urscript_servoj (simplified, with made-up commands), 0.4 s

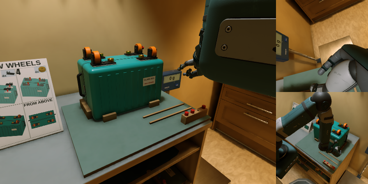R joints 39 53 131 -45 114, 450 -281 195, 90 -1 -44, -34 -67 -66, 13, tips 15 27 124, 16 66 125, 6 43 74. Torso joints 853. Base. Camera 57 334 399, 69 -60 -41, -65 -76 1
servoj([0.6755, 0.9253, 2.2875, -0.7910, 1.9843])
rq_move(222)
set_thumb([0.015, 0.027, 0.124])
set_index([0.016, 0.066, 0.125])
set_middle([0.006, 0.043, 0.074])
set_torso([0.853])
set_base([0.000, 0.000, 0.0000])

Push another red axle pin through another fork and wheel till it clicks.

servoj([0.8325, 1.3207, 2.3121, -1.5157, 1.6451])
set_middle([0.006, 0.043, 0.073])
set_base([0.000, 0.000, 0.0006])
